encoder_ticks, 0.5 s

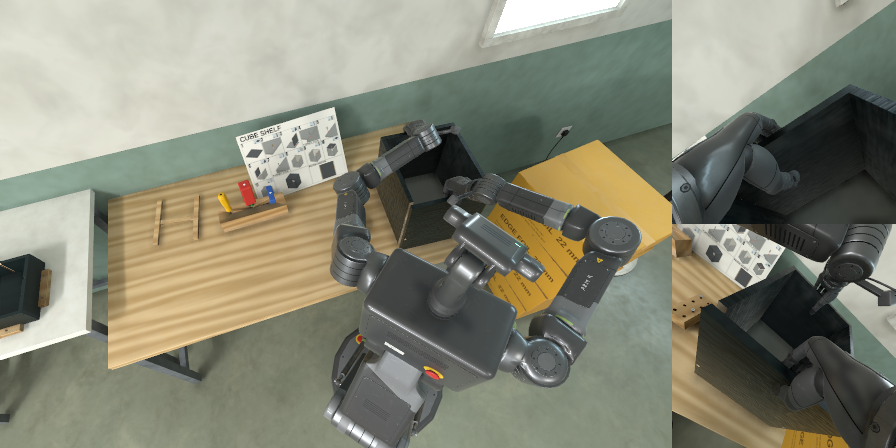R joints 103 12 -109 94 79 -42 39, 466 98 1025, 0 -1 -100, 61 79 -1, 8, tips 16 31 124, 22 54 126, 6 53 125, -12 52 122, -26 52 108. L joints 63 30 -49 73 15 -80 71, 679 308 1023, 26 2 -97, -73 -65 -21, 47, tips 15 -16 125, 21 -78 126, 4 -78 125, -12 -79 121, -28 -80 109. Torso joints 359. Base. Camera -311 57 2033, 43 28 -86, 52 -85 -2
3221,2186,807,3115,2942,1573,2488,8,16,31,124,22,54,126,6,53,125,-12,52,122,-26,52,108,2763,2394,1488,2876,2224,1142,2856,47,15,-16,125,21,-78,126,4,-78,125,-12,-79,121,-28,-80,109,359,0,0,2048

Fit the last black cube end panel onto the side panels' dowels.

3218,2176,811,3096,2950,1572,2476,0,20,77,99,19,26,110,5,39,117,-11,46,119,-27,53,108,2762,2394,1488,2878,2223,1140,2858,46,15,-16,125,21,-78,126,4,-78,125,-13,-78,121,-28,-80,109,359,0,0,2048
